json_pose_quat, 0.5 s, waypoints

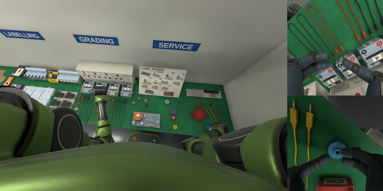R 287 -587 24, 0 0 -100, -66 75 0, 24, tips 0 -21 129, 12 20 130, -12 20 130. L 425 378 168, 0 0 -100, 65 76 0, 28, tips 0 23 129, 12 -22 131, -12 -22 130. Base. Camera 93 5 1010, 42 4 -91, 10 -100 0
{"right": {"position": [0.287, -0.587, 0.024], "rotation": [0.002, -0.355, 0.935, 0.000], "gripper": 0.024, "thumb": [0.000, -0.021, 0.129], "index": [0.012, 0.020, 0.130], "middle": [-0.012, 0.020, 0.130]}, "left": {"position": [0.425, 0.378, 0.168], "rotation": [0.001, -0.344, -0.939, 0.001], "gripper": 0.028, "thumb": [0.000, 0.023, 0.129], "index": [0.012, -0.022, 0.131], "middle": [-0.012, -0.022, 0.130]}, "base": [0.000, 0.000, 0.000]}

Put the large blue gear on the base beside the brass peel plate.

{"right": {"position": [0.284, -0.585, 0.011], "rotation": [0.002, -0.359, 0.933, 0.001], "thumb": [0.000, -0.021, 0.130]}, "left": {"position": [0.425, 0.379, 0.168], "rotation": [0.002, -0.345, -0.939, 0.002], "gripper": 0.027, "middle": [-0.012, -0.021, 0.130]}}
